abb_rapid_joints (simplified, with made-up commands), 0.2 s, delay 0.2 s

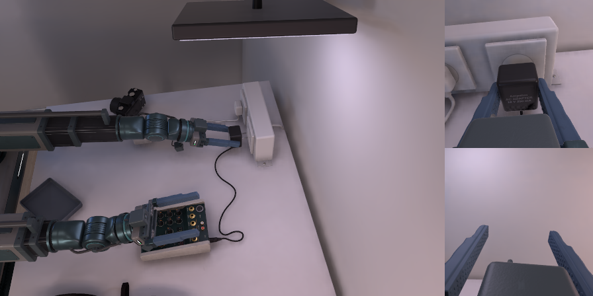R joints 6 8 3 0 18 0, 685 -235 971, 95 -10 31, -10 -99 0, 80. L joints -7 59 97 -19 -22 21, 824 100 813, 93 0 -36, 1 -100 0, 45. Torso joints 410. Camera 716 -670 1731, 6 62 -78, 99 -13 -3
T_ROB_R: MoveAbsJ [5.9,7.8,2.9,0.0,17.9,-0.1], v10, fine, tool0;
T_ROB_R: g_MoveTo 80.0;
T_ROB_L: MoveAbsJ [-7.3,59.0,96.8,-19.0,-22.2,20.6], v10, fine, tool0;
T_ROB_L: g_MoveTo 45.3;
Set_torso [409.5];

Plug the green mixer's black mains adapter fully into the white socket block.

T_ROB_L: MoveAbsJ [-7.3,64.0,101.7,-18.9,-22.1,20.5], v100, fine, tool0;
T_ROB_L: g_MoveTo 35.7;
